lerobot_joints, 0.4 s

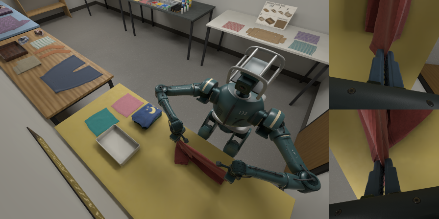R joints 90 50 -89 113 98 -94 -26, 388 -194 139, -14 1 -99, 99 0 -14, 5. L joints 88 48 -86 114 97 -96 -24, 385 185 137, -14 0 -99, -99 -1 14, 4. Torso joints 363. Base. Camera 830 83 1125, -46 -41 -78, -65 76 -2
{"right_j1.pos": 90.4, "right_j2.pos": 50.1, "right_j3.pos": -89.3, "right_j4.pos": 113.3, "right_j5.pos": 98.0, "right_j6.pos": -94.2, "right_j7.pos": -26.3, "right_grip.pos": 4, "left_j1.pos": 87.8, "left_j2.pos": 48.4, "left_j3.pos": -86.4, "left_j4.pos": 113.6, "left_j5.pos": 96.9, "left_j6.pos": -96.0, "left_j7.pos": -24.0, "left_grip.pos": 3, "t1.pos": 363.3, "forward.pos": 0.0, "left.pos": 0.0, "turn_left.pos": 0.0}

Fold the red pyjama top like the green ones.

{"right_j1.pos": 86.9, "right_j2.pos": 45.7, "right_j3.pos": -90.8, "right_j4.pos": 102.6, "right_j5.pos": 97.9, "right_j6.pos": -94.1, "right_j7.pos": -32.5, "right_grip.pos": 6, "left_j1.pos": 85.4, "left_j2.pos": 44.0, "left_j3.pos": -89.4, "left_j4.pos": 102.9, "left_j5.pos": 97.1, "left_j6.pos": -95.3, "left_j7.pos": -30.5, "left_grip.pos": 1, "t1.pos": 363.6, "forward.pos": 0.0, "left.pos": 0.1, "turn_left.pos": 0.0}
